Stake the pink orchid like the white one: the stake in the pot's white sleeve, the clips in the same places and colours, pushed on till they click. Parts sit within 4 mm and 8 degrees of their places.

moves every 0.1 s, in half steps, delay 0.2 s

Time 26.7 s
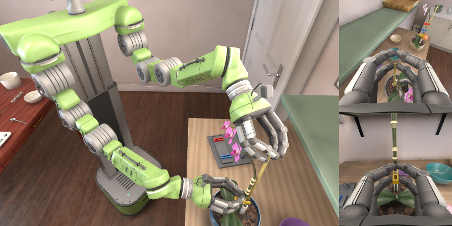C543 R550654316597521491490500400000t518495646i518508646m482513646r482486647e430646373 L557596314532547418407500463000t518507646i518494646m482490647r482510647e498604421

hold
hold
hold
hold
hold
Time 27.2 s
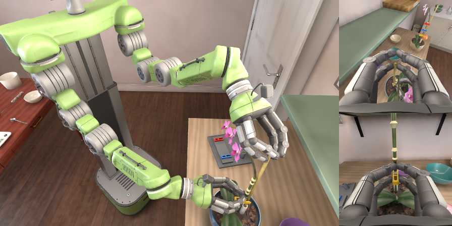C543 R550654316597521491490500400000t518495646i518508646m482513646r482486647e430646373 L557596315532547418407499463000t518507646i518494646m482490647r482510647e498604421

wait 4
Ri500497499
Rt500498500i500500499m500498499r500503499
Rt500491501i500507501m500502500r500499500
Rt500486501i500511501m500504500r500496500
Rm500504500r500496500
hold
R497498504t500499500i500502500
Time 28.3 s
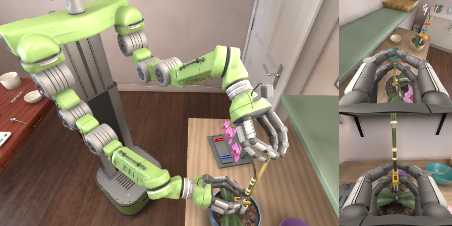C543 R550654316597520491490500400016t518484647i518516647m482516646r482484647e430646373 L557596315532547418407499463000t518507646i518494646m482490647r482510647e498604421

R494500505
R487504506
R480502505t500501500i500499500
R475498503
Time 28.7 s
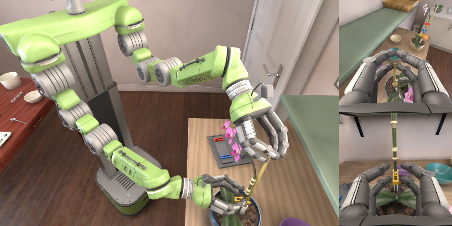C543 R549654316597520490490500400022t518481647i518519647m482518646r482482647e429647373 L557596314532547418407499463000t518507646i518494646m482490647r482510647e498604421

R478496501
R484498503
R491500504
hold
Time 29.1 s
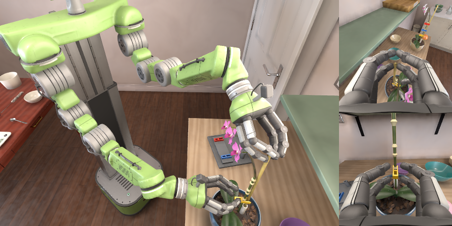C543 R545654316597520490490500400020t518482647i518518647m482518646r482482647e427649375 L557596315532547418407499463000t518507646i518494646m482490647r482510647e498604421

hold
Rt500503500i500497500m500498500r500503500
Rt500505500i500495500m500495500r500505500
R496498502t500505500i500495500r500505500
Rt500505500i500495500m500495500r500505500
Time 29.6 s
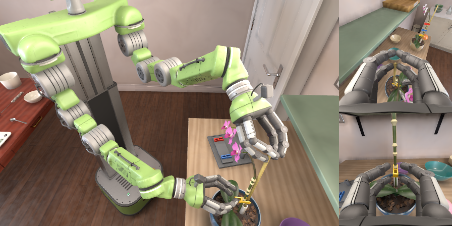C543 R544654316597520490490500400017t518484647i518517647m482517646r482483647e426649375 L557596314532547418407499463000t518507646i518494646m482490647r482510647e498604421

Rt500505500i500495500m500495500r500505500
Rt500505500i500495500m500495500r500505500
Rt500505500i500495500m500495500r500506500
Rt500505500i500494500m500495500r500506500
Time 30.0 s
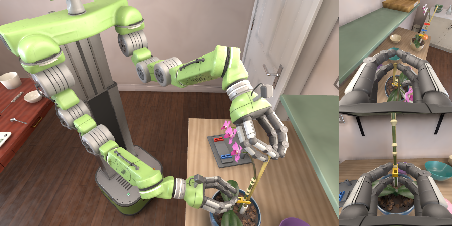C543 R544654316597520491490500400004t518490647i518511647m482511647r482489647e426649375 L557596314532547418407499463000t518507646i518494646m482490647r482510647e498604421

Rt500501499i500498499m500499499r500502499
Rt500507497i500489496m500490496r500510496
R501498502t500505498i500493497m500494498r500506497
hold
hold
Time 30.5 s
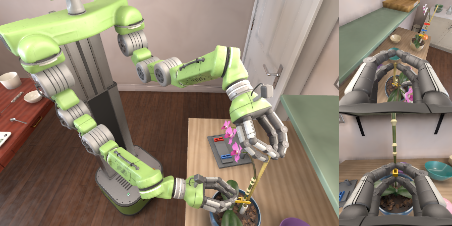C543 R544654316597520491490500400000t518494647i518506647m482507646r482494646e426649375 L557596314532547418407499463000t518507646i518494646m482490647r482510647e498604421

R502498504
R504498503
R505498502t500504498m500495498 L497498504
R507498501i500495498r500505498
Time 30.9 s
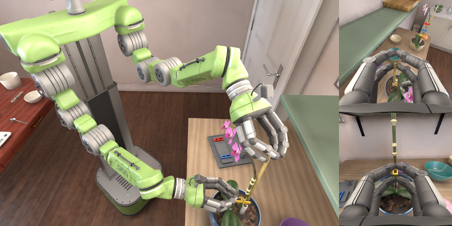C543 R545654316597520491490500400000t518494647i518506647m482507647r482494647e427649375 L557596314532547418407499463000t518507646i518494646m482490647r482510647e498604421

R510500502 L497500504
R511502504
Rt500503498
Rm500496498r500505498
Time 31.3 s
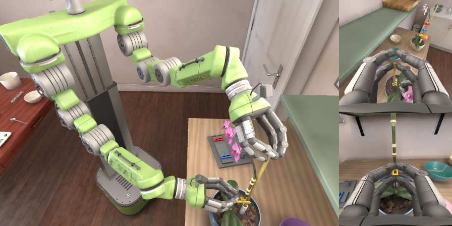C543 R545654316597521490490500400000t518494647i518507647m482507646r482494646e427648374 L556596315532547418407500463000t518507646i518494646m482489647r482509646e498604421

Rr500504498
hold
Ri500496498m500497499
R502500504t500498500i500501499m500502500r500499500 Lt500500499i500501499m500505498r500498499
R492500506t500488500i500511500m500511501r500489501 Lt500504500i500495500m500500499r500503500
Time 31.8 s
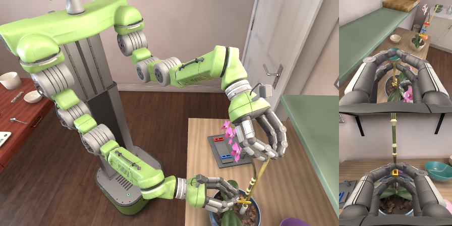C543 R545654316597521490490500400000t518494646i518507647m482506645r482494645e427648374 L557596315532547418407500463000t518507646i518494646m482489647r482509646e498604421

R473500513t500483500i500517500m500517501r500482501 L499498503t500507501i500491501m500497499r500506500
R456496523t500485500m500515501 L498498501m500496500r500505500
R446492545t500493500 L496494500r500504500
R446490569m500503500 L496496500m500498500r500502500
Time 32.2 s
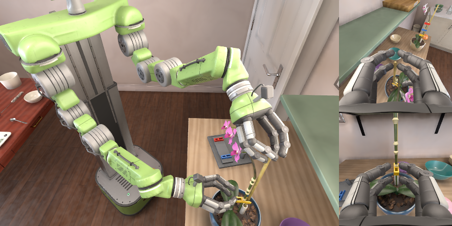C543 R541655318597521490490500400026t518478646i518520647m482521647r482479646e423651377 L557596314532547418407499463010t518514646i518487647m482487647r482513646e498604421

R458494595r500499500 L499496498
R477500612 L501498497
R498508623t500501500i500499500m500499500r500501500 L502498499
R514514624500498500500
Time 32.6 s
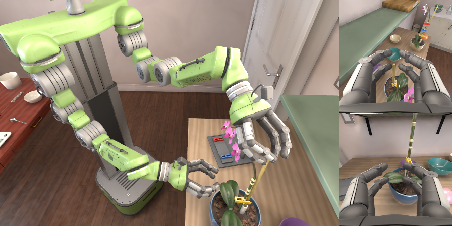C543 R532654336597521490490499401032t518476646i518524647m482524647r482476647e412657391 L557595313532547418407499463013t518515647i518486647m482485647r482515646e498603421

R523520620 L501498502
R527528615500494500500
R531544598500490500500
R535562579500486500500
